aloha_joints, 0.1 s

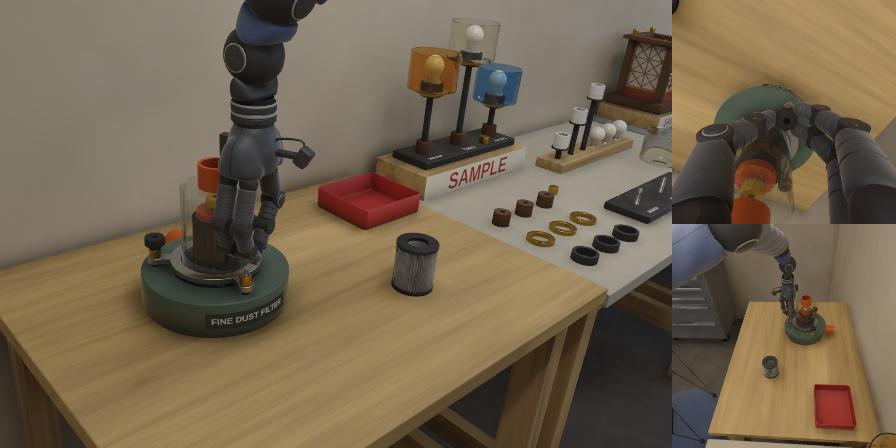R joints 116 12 -127 93 -58 24 79, 810 1 919, -1 0 -100, -1 100 0, 19, tips 0 -21 176, 15 21 178, -15 20 177. Torso joints 636. Camera 387 713 1345, 35 -83 -43, -91 -41 7
[2.028, 0.205, -2.219, 1.622, -1.006, 0.422, 1.382, 0.12, 0.000, -0.021, 0.176, 0.015, 0.021, 0.178, -0.015, 0.020, 0.177, 0.636]

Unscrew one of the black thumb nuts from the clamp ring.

[2.033, 0.262, -2.211, 1.667, -1.027, 0.399, 1.107, 0.02, 0.000, -0.012, 0.173, 0.015, 0.013, 0.175, -0.015, 0.014, 0.176, 0.637]
